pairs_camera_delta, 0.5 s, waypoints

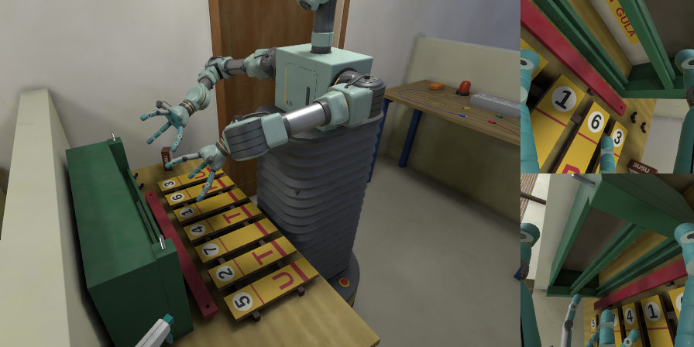R -371 -133 1092, -54 69 -48, 26 68 68, 142, tips 0 -82 147, 71 41 147, -71 41 147. L -243 21 1020, -76 65 6, -53 -57 -62, 142, tips 0 82 147, 71 -41 147, -71 -41 147. Base. Camera 764, 0 -84 -55

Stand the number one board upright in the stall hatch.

R: position x=-9 y=+35 z=+112 rotation rx=+15.6 ry=+13.1 rz=+0.1 thumb thumb_x=+0 thumb_y=+0 thumb_z=+0 index index_x=+0 index_y=+0 index_z=+0 middle middle_x=+0 middle_y=+0 middle_z=+0 | L: position x=+0 y=+0 z=+0 rotation rx=-0.1 ry=+0.0 rz=+0.0 middle middle_x=+0 middle_y=+0 middle_z=+0 | base forward=+0 left=+0 turn_left=+0.0
